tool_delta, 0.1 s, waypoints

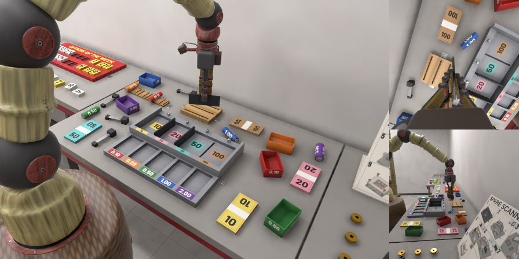R 57 515 888, 2 100 1, -14 2 -99, 4. Base. Camera 630, 2 60 80, 100 -4 0

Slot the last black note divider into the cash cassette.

R514586501501502437496 B500500500
